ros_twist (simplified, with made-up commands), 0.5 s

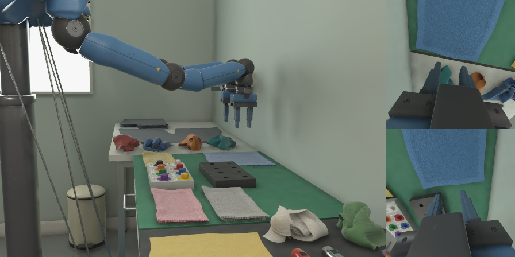R 716 -60 963, 0 0 -100, 100 -8 0, 40. L 738 121 963, 0 0 -100, -100 8 0, 40. Base. Camera 116 -1472 1181, 27 95 -15, 96 -27 1

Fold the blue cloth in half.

right_twist: {linear: {x: 0.000, y: 0.000, z: -0.084}, angular: {x: 0.00, y: 0.00, z: 0.00}}
right_gripper: {position: 0.040}
left_twist: {linear: {x: 0.000, y: -0.001, z: -0.083}, angular: {x: 0.00, y: 0.00, z: 0.00}}
left_gripper: {position: 0.040}
cmd_vel: {linear: {x: 0.000, y: 0.000}, angular: {z: 0.000}}
